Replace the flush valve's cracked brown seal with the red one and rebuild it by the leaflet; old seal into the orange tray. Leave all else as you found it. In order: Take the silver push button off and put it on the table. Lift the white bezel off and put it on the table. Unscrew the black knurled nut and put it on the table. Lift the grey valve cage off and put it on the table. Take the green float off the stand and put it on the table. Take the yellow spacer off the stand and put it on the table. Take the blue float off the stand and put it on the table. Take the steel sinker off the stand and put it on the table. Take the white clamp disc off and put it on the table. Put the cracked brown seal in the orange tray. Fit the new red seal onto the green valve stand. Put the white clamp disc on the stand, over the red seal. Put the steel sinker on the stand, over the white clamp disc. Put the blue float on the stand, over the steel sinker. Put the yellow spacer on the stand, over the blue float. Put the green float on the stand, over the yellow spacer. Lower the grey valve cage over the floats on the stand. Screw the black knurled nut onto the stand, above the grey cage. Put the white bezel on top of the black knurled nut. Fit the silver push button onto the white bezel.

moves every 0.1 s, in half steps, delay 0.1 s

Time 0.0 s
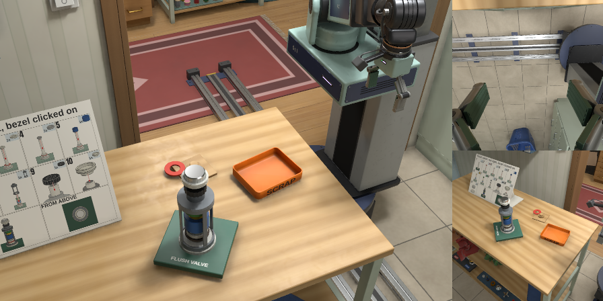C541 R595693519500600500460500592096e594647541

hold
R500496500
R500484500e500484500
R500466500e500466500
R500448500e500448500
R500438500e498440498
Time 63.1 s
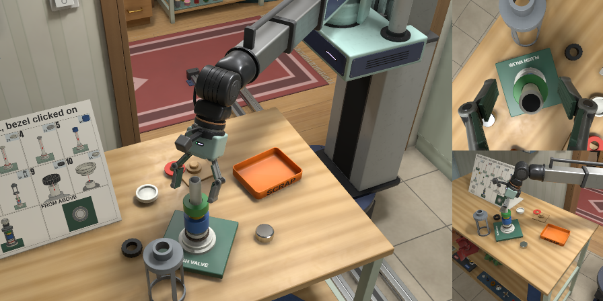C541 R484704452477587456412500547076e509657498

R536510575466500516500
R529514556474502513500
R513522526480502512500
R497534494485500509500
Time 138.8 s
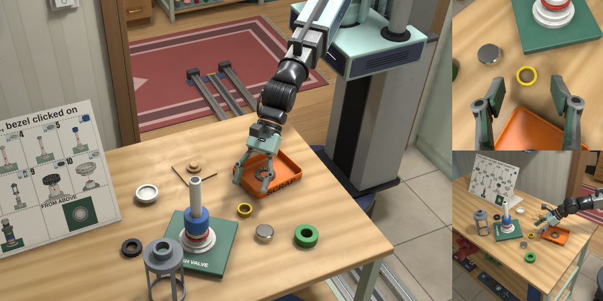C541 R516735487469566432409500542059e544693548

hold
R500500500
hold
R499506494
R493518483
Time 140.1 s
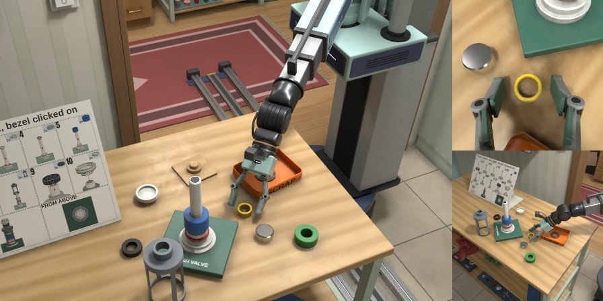C541 R512746479469567432409500541059e540702540

R500500500500500500468
hold
hold
hold
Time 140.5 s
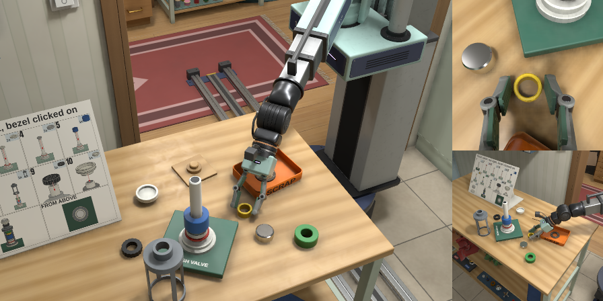C541 R512746479469567432409500541035e540702540

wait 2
R500498500
R500480500
R500456500
R500424500
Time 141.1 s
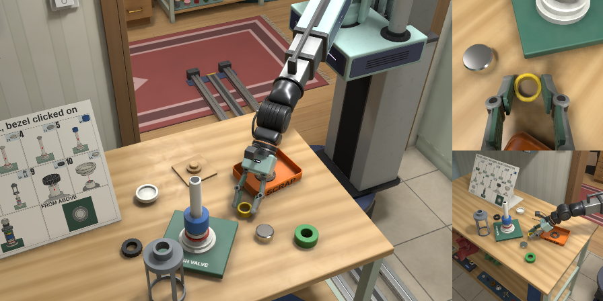C541 R512745479469567432409500541035e540702540

R499400496
R498384488500502500500
R494376479
R486378468498504500500
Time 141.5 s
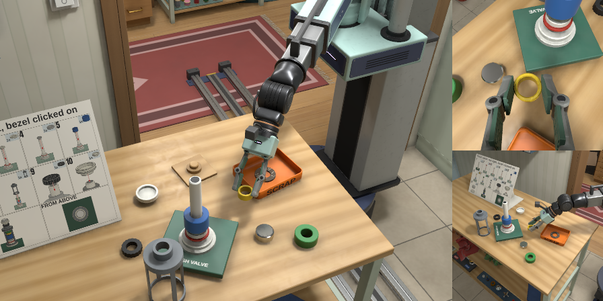C541 R512730479469567433409500542035e540689539

R474382460498504500500
R461390452498504500500
R448396449500504500500
R434404443500504500500
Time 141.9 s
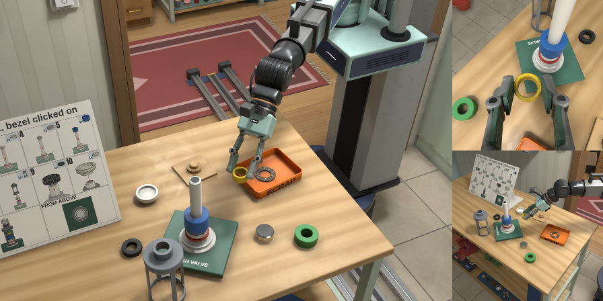C541 R508707471468567433410500544035e537672533

R428412440500504500500
R419420440500506500500
R418430440
R423450447498504502500
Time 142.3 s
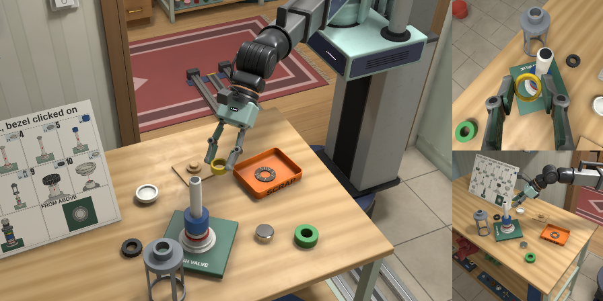C541 R495692461466568434411500546035e527658522

R437474455
R458502471
R477522486
R493526497
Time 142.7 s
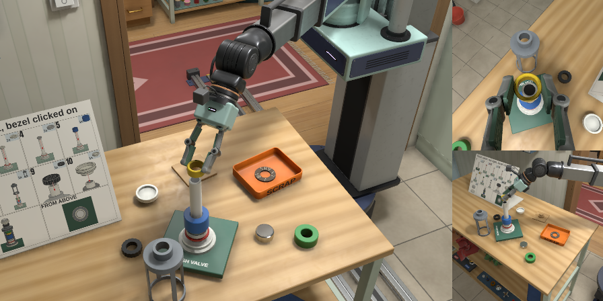C541 R485688454465567435412500547035e517653513

R500516500
hold
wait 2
R500506500
R500514500
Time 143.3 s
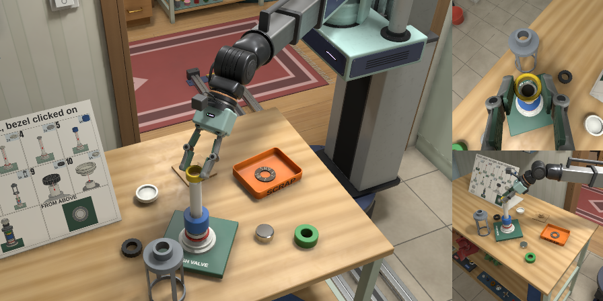C541 R484691454465567434412500547035e516656513

R500522500
R500528500
R500536500
R500546500
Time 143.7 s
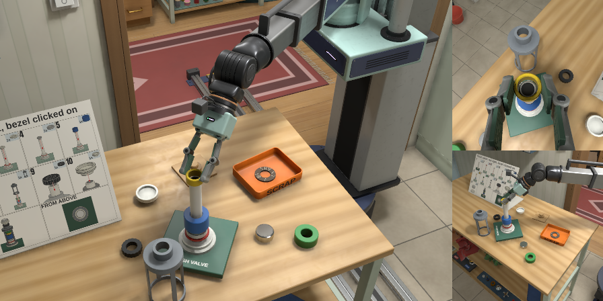C541 R484693454465567434412500547035e516659513

R500562500
R500576500
R500584500
R500582500
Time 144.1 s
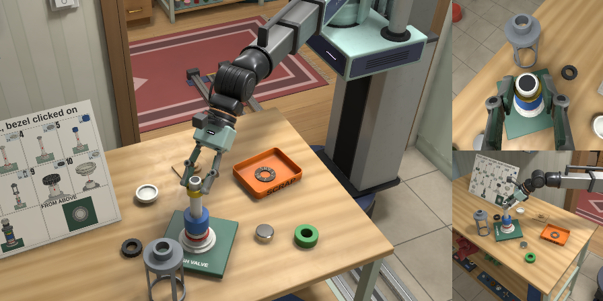C541 R484704454465567434412500547035e516667513

R500570500
R500554500
R500534500
R500518500
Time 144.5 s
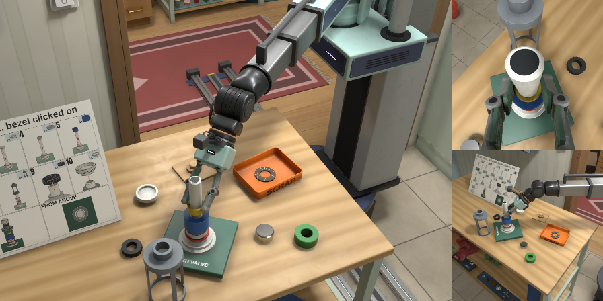C541 R484717454464567434412500547035e516678513

R500508500
hold
hold
R500502500500500500520
hold
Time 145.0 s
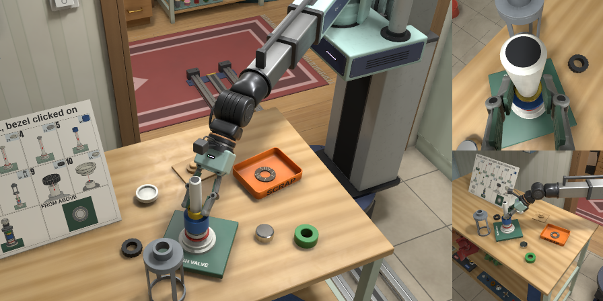C541 R484719453465567434412500547035e516680513

hold
hold
hold
hold
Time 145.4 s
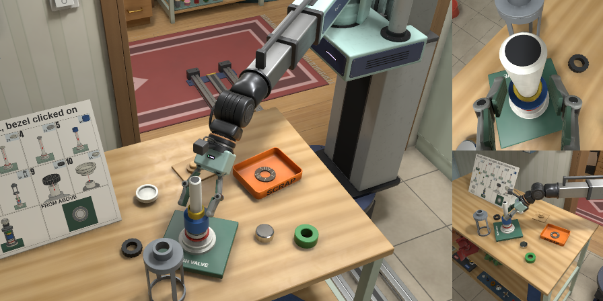C541 R484719454465567434412500547055e516680513

R506498509
R515498528
R532500551500500500523
R550504570
R572510570500498500500
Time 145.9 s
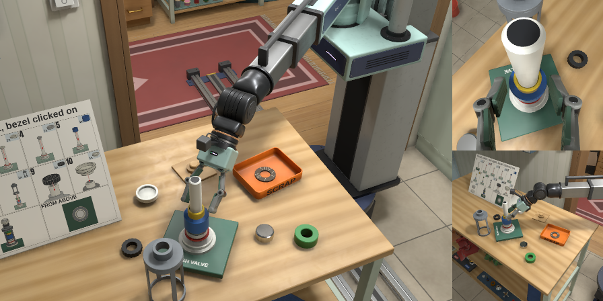C541 R486719456465567434412500547055e519680517

R593518552502492500500
R611526528502486500500
R620534508500484500500
R622536499500482500500
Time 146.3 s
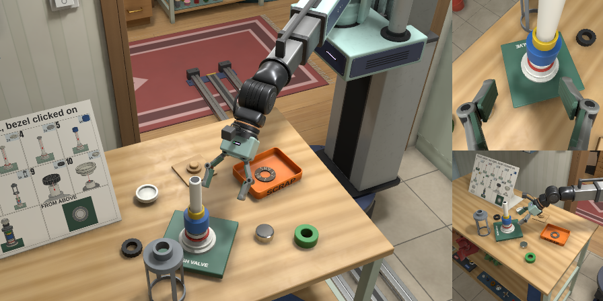C541 R501721467467567433410500544078e531682527

R624536497500482498500
R624536497500482498500
R624536497500482498500
R620534498500482500500
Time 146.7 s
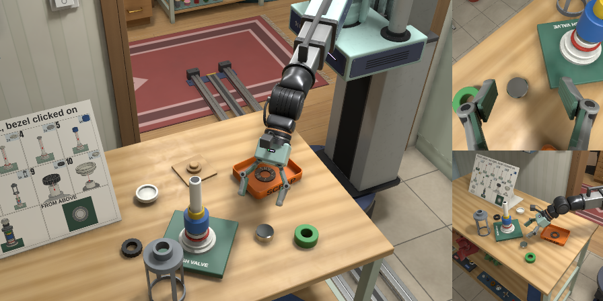C541 R523728467474567430406500535078e546687530

R615532497500482500500
R599528498500484500500
R579522497502488500500
R553516500502492498500
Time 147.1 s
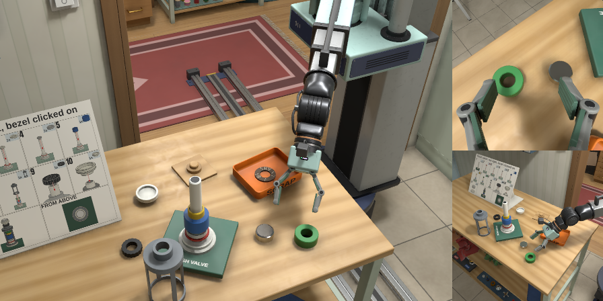C541 R543733467481567428403500525078e560692532

hold
hold
R502500500
hold
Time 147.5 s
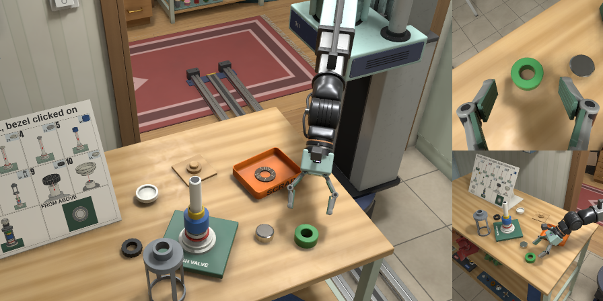C541 R549735467484567428402500522078e564693532

hold
R498512488
R496524476
R493540463
R490546457
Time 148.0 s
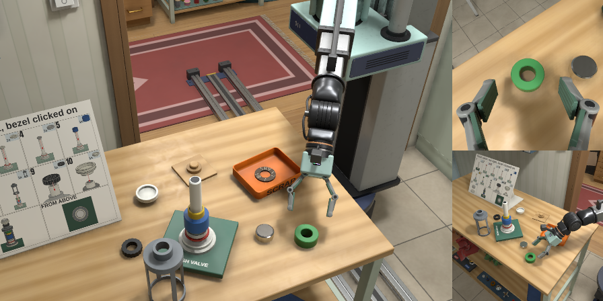C541 R549737465484567428402500522078e563695530

R491546463
R493540475
R497526486
R499514496
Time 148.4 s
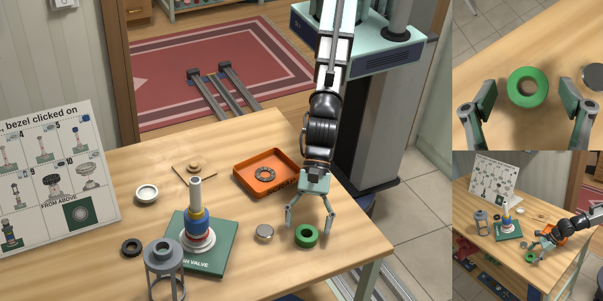C541 R548745459484567428402500522078e562701524

hold
R500502500
R500500500500500500468
hold
R500500500
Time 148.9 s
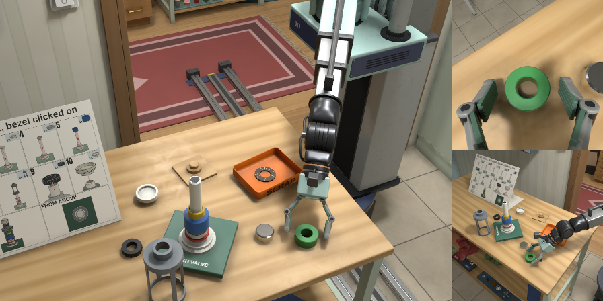C541 R547747458484567428402500522078e562703523

hold
hold
hold
R500490500
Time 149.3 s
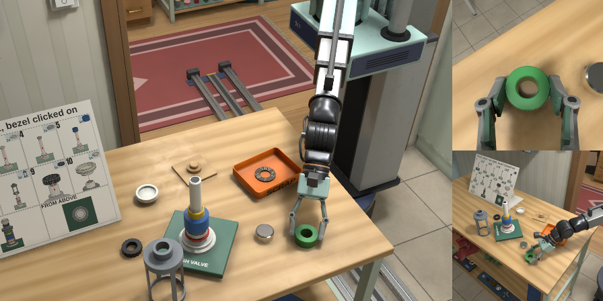C541 R547747458484567428402500522053e562703523

R500468500500500500492
R490442502
R472418503500504500500
R450404503498508500500
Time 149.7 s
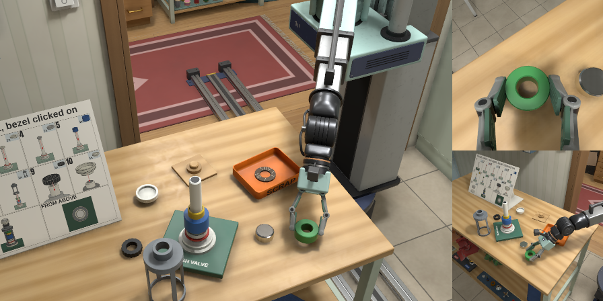C541 R547740458484567428402500522053e561699523

R436396506498512500500
R428394505500512502500
R426394506500512502500
R424394506500512500500
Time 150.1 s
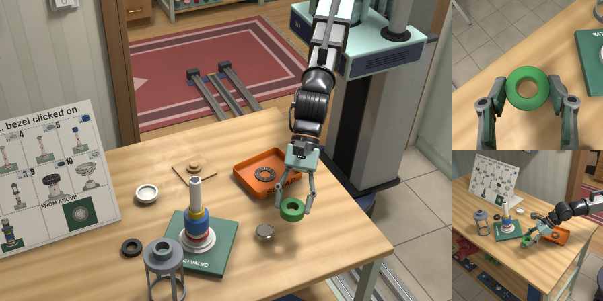C541 R536722459480567429404500528053e555684524

R424394506500512500500
R420396507500512500500
R417400503498512500500
R411406501498514500500
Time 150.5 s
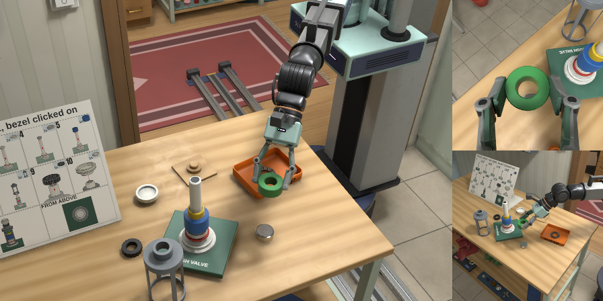C541 R522704460475567431406500534053e546669523

R406412495500514502500
R396424489500514502500
R389440482500512500500
R383464475500512500500
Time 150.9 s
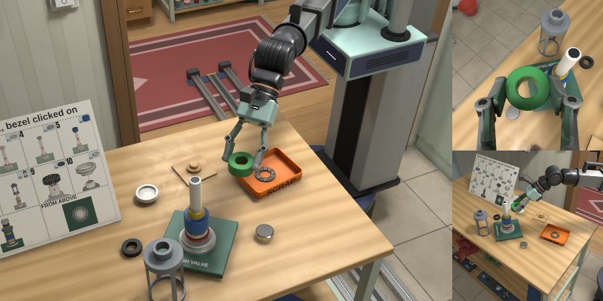C541 R506689459469567433409500542053e535656521

R387488470500512500500
R405512471
R433530480498506502500
R463530489
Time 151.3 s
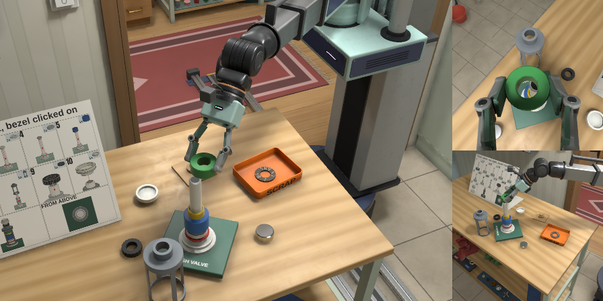C541 R487688454466567435412500547053e520652514

R485520497
R496508499500500500500
hold
hold
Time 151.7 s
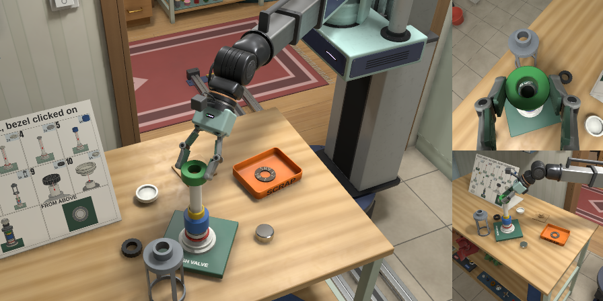C541 R484691453464567434412500548053e516656512

hold
R500506500
R500514500
R500524500
R500530500
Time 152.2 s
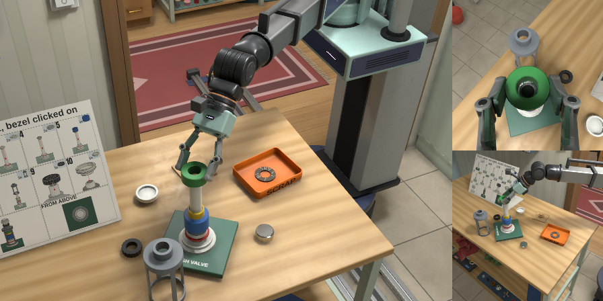C541 R484692453465567435412500547053e516657512

R500540500
R500554500
R500572500
R500584500
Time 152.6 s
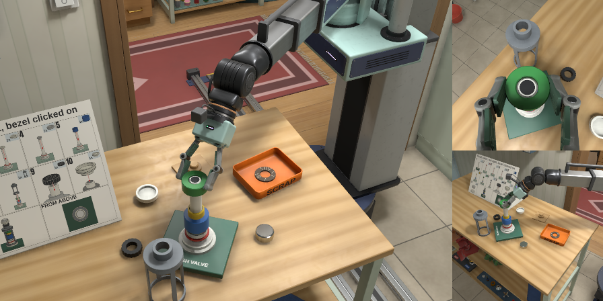C541 R484700453465567434412500547053e516662512

R500580500
R500564500
R500540500
R500522500
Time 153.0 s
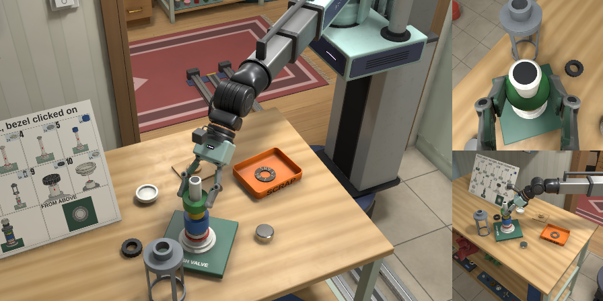C541 R484713453465567434412500548053e516674512

hold
hold
R500502500
hold
hold
R500502500502500500521
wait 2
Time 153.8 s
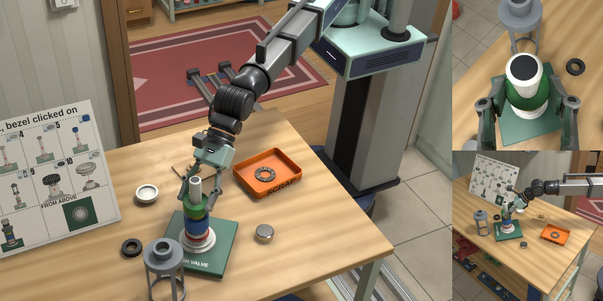C541 R484714453465567434412500548053e516676512

R500500500500500500500
hold
hold
R506496509
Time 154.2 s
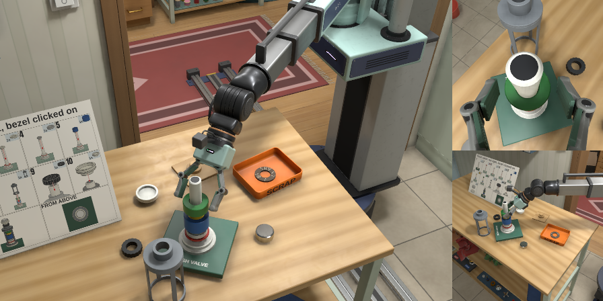C541 R484715453465567435412500548074e516676512

R515488526
R527474548
R537462566
R537456568502500498500
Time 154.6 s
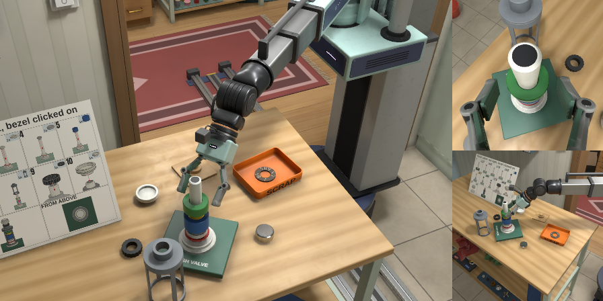C541 R486713457465567435412500548074e518674516

R530456553507500497500
R513464524513500493500
R496476489519500490500
R480484457524500487500
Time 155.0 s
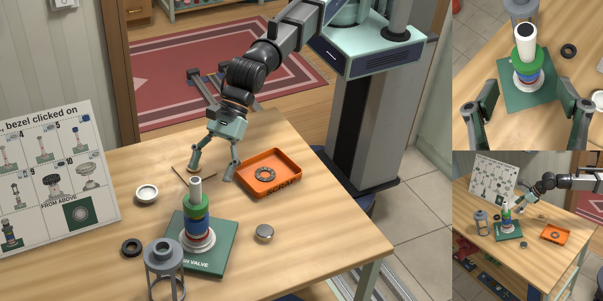C541 R491706466466569436412500548074e523667524

R467490431530500484500
R458494416535500481488
R454496409537500479500
R454498407539500478500
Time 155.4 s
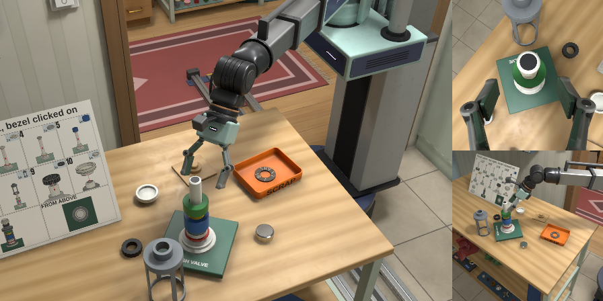C541 R487703457472582449412500547073e514659508

R454500407541500478500
R454498407541498478500
R454498405541498478500
R454498407539500478500
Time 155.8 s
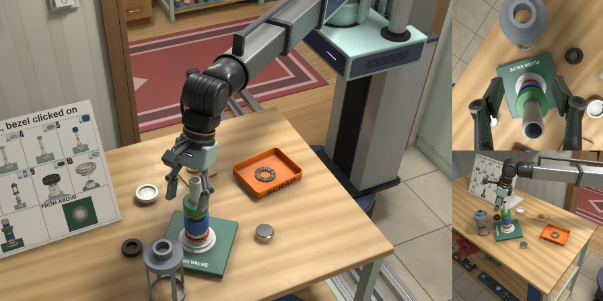C541 R479703441484594471412500547062e500652479

R457500412537500479500
R461500424531500482500
R470500440526500487500
R480500459517500491500
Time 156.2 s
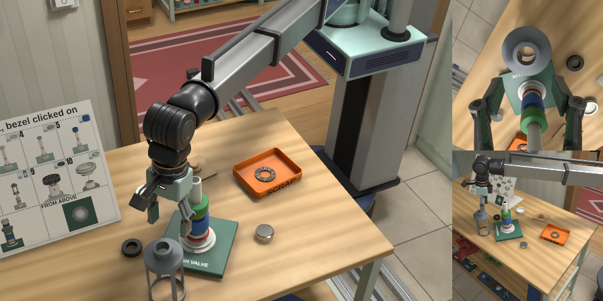C541 R471703425496600492412500547062e485649452

R490500479
hold
hold
hold
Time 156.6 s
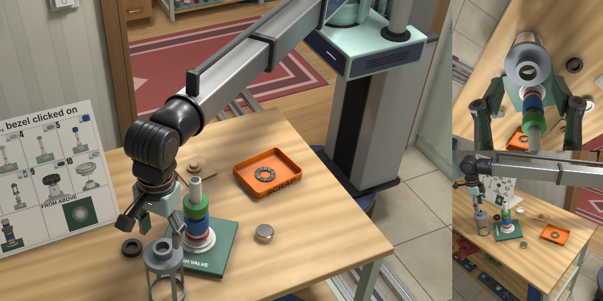C541 R469703420500600500412500547062e480649442

hold
R500520500
R500540500
R500556500
R500554498
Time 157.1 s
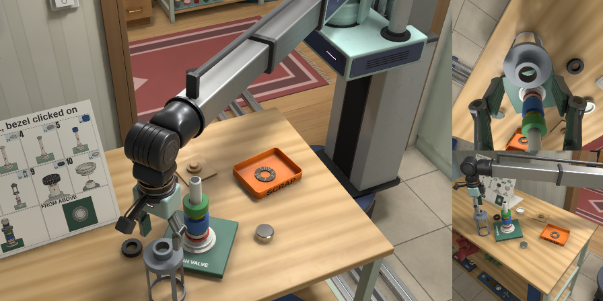C541 R469705420500600499412500547062e481651442

R500538500
hold
R500506500
hold
